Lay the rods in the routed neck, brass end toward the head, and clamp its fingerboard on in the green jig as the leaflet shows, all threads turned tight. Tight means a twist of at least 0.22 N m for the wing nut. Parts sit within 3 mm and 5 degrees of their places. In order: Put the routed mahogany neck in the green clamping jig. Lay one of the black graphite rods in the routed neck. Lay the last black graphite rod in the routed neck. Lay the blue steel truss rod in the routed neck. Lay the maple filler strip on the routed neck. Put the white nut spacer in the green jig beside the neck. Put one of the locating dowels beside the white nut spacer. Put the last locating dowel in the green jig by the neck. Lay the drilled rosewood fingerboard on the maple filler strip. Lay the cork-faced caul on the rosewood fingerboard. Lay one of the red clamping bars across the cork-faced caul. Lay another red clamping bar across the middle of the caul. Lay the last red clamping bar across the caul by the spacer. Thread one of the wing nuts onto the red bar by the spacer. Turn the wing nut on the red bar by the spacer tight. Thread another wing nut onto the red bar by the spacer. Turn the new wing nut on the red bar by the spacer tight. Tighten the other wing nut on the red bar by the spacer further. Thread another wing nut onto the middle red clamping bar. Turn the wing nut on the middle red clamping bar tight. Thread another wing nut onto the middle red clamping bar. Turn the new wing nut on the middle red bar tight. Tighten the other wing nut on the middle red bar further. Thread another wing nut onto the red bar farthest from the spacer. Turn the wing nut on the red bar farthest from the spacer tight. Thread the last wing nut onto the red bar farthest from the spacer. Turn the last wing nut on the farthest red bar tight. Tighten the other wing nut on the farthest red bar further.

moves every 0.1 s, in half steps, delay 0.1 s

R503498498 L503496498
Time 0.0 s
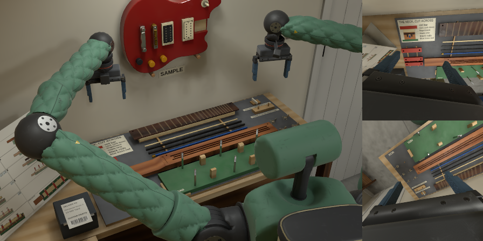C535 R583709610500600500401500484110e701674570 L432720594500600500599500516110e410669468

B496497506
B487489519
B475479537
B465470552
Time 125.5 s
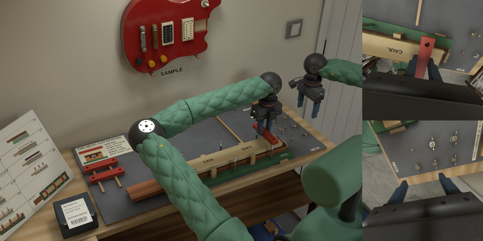C535 R628758625500600500457500590080e742720572 L579759591500600500591500542027e471713525

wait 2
L498502497
L499506496
L499512496
L499518496
L498526497e503516508
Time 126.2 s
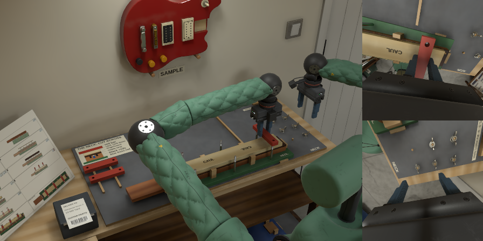C535 R628758625500600500457500590080e742720572 L579761591500600500591500542027e471714526

L499528498
L500522497
L499516496
L499506496
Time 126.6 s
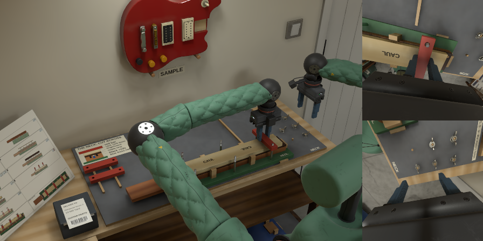C535 R628758625500600500457500590080e742720572 L579767591500600500591500542027e470716526

hold
hold
hold
L499498498500500500511
hold
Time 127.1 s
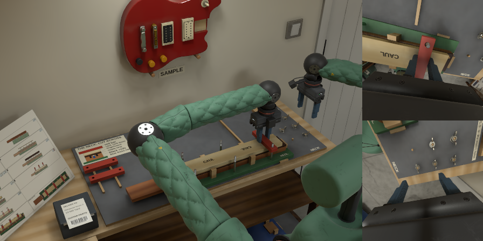C535 R628758625500600500457500590080e742720572 L579768591500600500591500542027e470717526

hold
hold
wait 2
L500490497
L500482497
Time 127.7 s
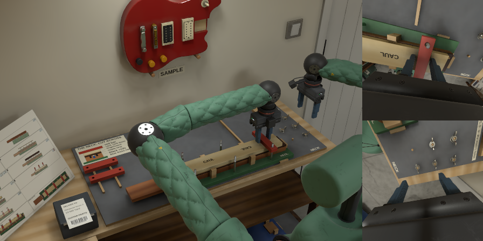C535 R628758625500600500457500590080e742720572 L579768591500600500591500542038e470717526

L499476496
L498472497
L495476496500498500500
L492486496
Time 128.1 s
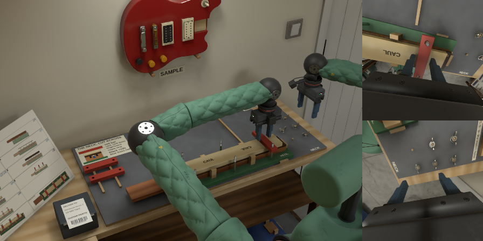C535 R628758625500600500457500590080e742720572 L579763591500600500591500543038e471714525

L480494493500494500500
L462496489500488500500
L437494483500482500500
L416490478500476500500e444502455
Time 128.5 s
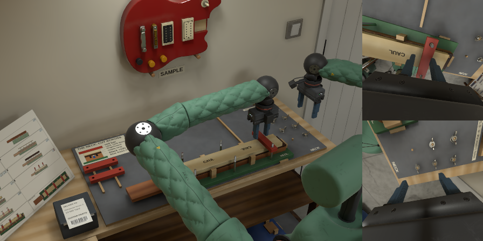C535 R628758625500600500457500590080e742720572 L573763590500600500588500548038e465715521

L396484475500470500500e434498442
L387480473500466500500e429498433
L376482471500464500506e426504425
L373490471500462500500e427512423
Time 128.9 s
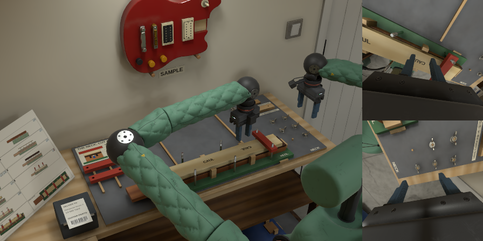C535 R628758625500600500457500590080e742720572 L552760585500600500575500566038e450713506

L374496469500462500500e431516422
L377498470500464500500e439512423
L374496469498464501500e441512419
L374496469498464501500e448512421
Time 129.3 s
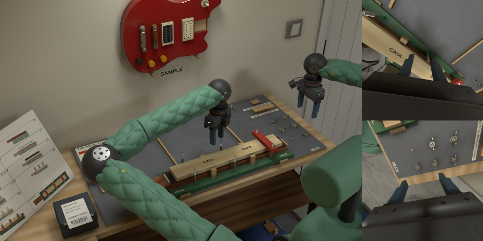C535 R628758625500600500457500590080e742720572 L526759579500600500555499583044e435715487

L374496469500462500500
L376496471500462500500
L373500471500462500500
L373504471500462500500e463518425
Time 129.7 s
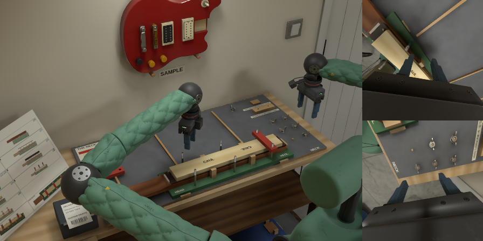C535 R628758625500600500457500590080e742720572 L501759573500600500531500595044e425718469

L373518471500462500500e467520427
L376538471500464503500e470528430
L372554469500464503500e471542432
L372554469500464500500e475538434
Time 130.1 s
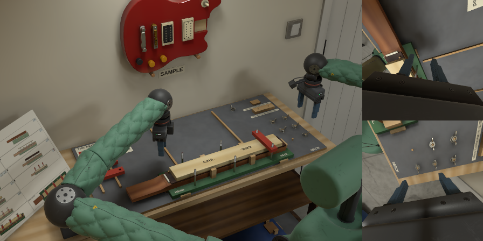C535 R628758625500600500457500590080e742720572 L474765568500600500505500600044e418724452

L377538470500464500500
L376522468500462500500
L378508471501462502500
L385502474501466502500e492512459
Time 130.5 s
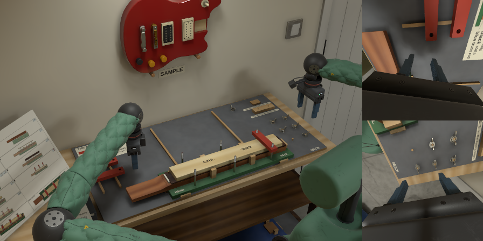C535 R628758625500600500457500590080e742720572 L449773562501600500479500598044e415729438

L402500476501472502500
L423498481500478500500
L445500487498484501500
L466498491498488501500
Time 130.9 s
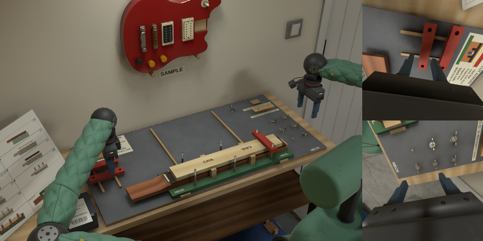C535 R628758625500600500457500590080e742720572 L430773557501600500461500592044e414731432

L484498495
L493496498501498502500
hold
hold
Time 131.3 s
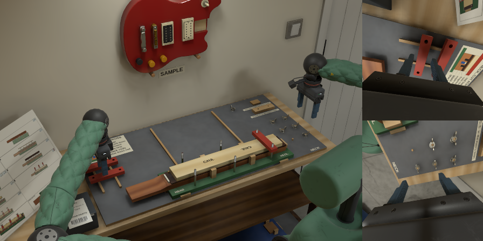C535 R628758625500600500457500590080e742720572 L426773557500600500457500590044e413731431

hold
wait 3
L504498499
hold
hold
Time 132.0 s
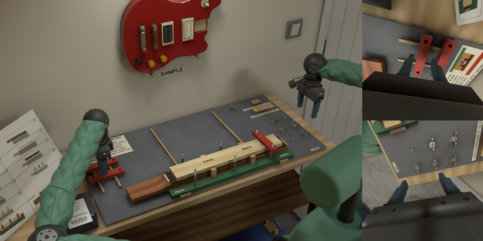C535 R628758625500600500457500590080e742720572 L427773557500600500457500590044e413731431

L500496497
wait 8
L502508499500500500494
L502518499
L500524497
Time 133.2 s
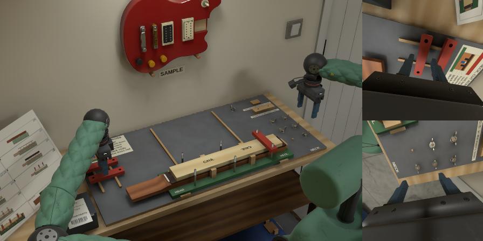C535 R628758625500600500457500590080e742720572 L427775557500600500457500590044e413732431

L500524497
L502524496e500504507
L503520498
L502512499
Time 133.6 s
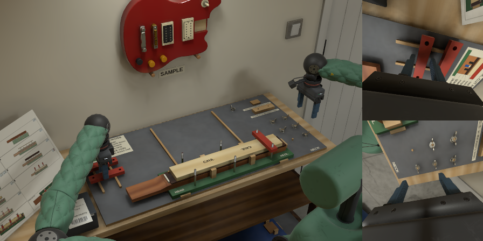C535 R628758625500600500457500590080e742720572 L427780557500600500457500590038e413733431

L502504499500500500462
hold
hold
hold
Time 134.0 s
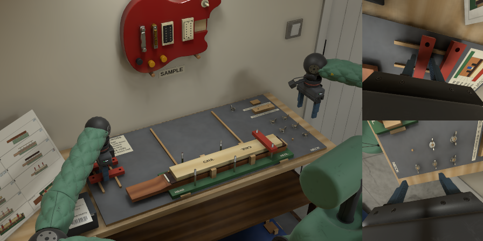C535 R628758625500600500457500590080e742720572 L427782557500600500457500590027e413733431

hold
L502488499
L502482499
L502478499
L502482499500502500500
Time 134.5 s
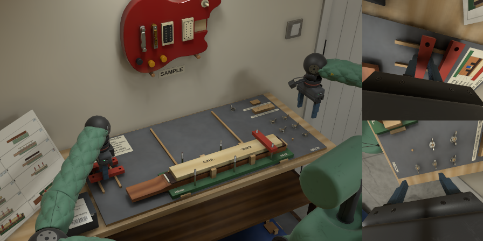C535 R628758625500600500457500590080e742720572 L427780557500600500457500590027e413732431

L510486500500504500500
L524492502500508500500
L545494504500518500500
L566490508500526500500
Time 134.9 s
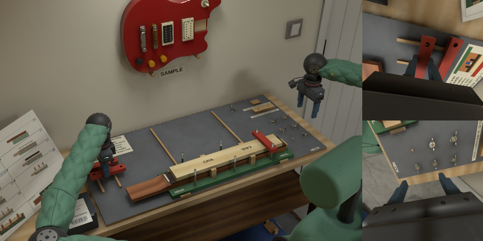C535 R628758625500600500457500590080e742720572 L430778557500600500461500592027e413732432

L590470510500534500500e507482540
L611448514500542500500e511470552
L622428516500546500500e515466564
L628424517499550498500e519466571
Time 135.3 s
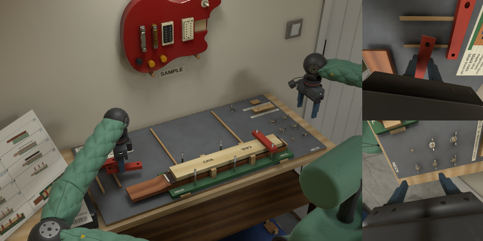C535 R628758625500600500457500590080e742720572 L449771560499600500486500599027e415727440

L630430517500552497500e521468574
L629448515499550498500e523472578
L632470516500550500500e525482584
L630486517500550500500e528488587
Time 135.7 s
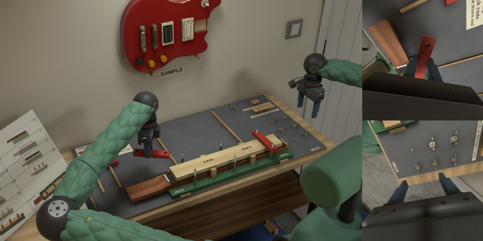C535 R628758625500600500457500590080e742720572 L476759564500600500522500597027e420720454

L628496517500550497500e532492589
L629498515500552497500e536490591
L628498514500552500500e540492593
L626496515500550500500e544494595
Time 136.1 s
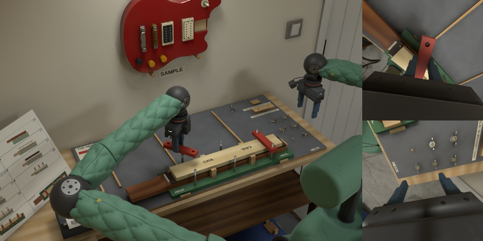C535 R628758625500600500457500590080e742720572 L503758568500600500556500583027e426717471

L626496515502550499500e548496594
L621494514500548497500e554492592
L608492511500542500500
L593492510500536500500
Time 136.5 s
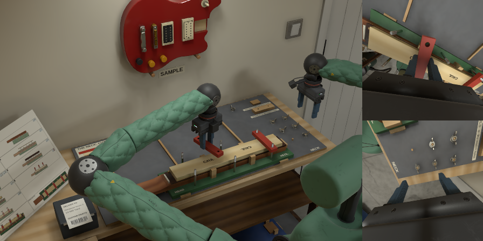C535 R628758625500600500457500590080e742720572 L528758572500600500581500559027e437714489

L566494508502526499500
L545498504500520497500
L523500500
L509502498500504500500
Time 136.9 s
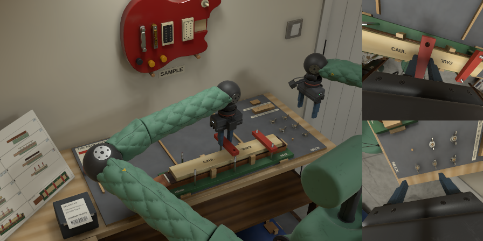C535 R628758625500600500457500590080e742720572 L541757574500600500590500543027e442714497

L503504498
L500506497
hold
hold
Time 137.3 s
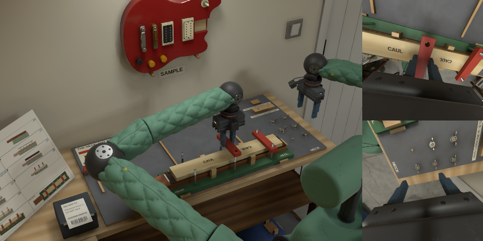C535 R628758625500600500457500590080e742720572 L542759574500600500590500543027e442715497

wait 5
L498498497
hold
hold
L499496496
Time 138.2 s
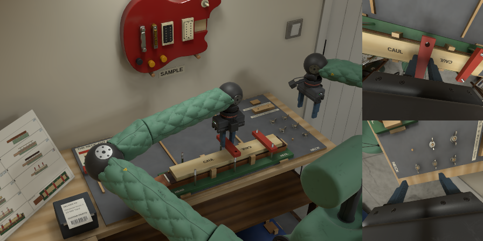C535 R628758625500600500457500590080e742720572 L541759574500600500590500543027e442715497

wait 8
L499502498
L498508497
L499514496
L499518496
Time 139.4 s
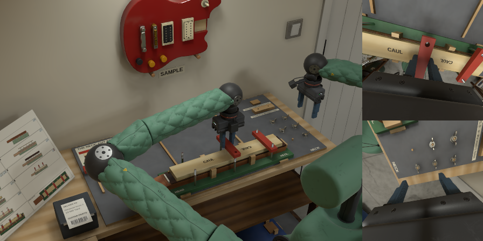C535 R628758625500600500457500590080e742720572 L541760574500600500590500543027e441716497

L500524497
L499528498
L499526498
L498518497e502510506
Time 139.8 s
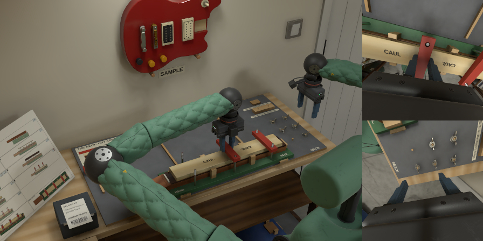C535 R628758625500600500457500590080e742720572 L541766574500600500590500543027e441719498

L499506496
hold
hold
hold
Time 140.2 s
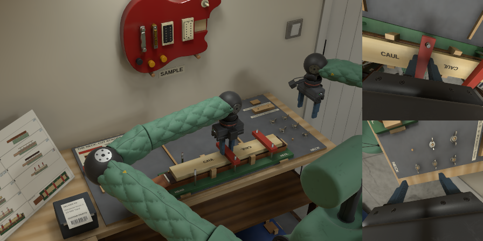C535 R628758625500600500457500590080e742720572 L541768573500600500590500543027e441719497

L499498498500500500511
hold
hold
hold
L500494497
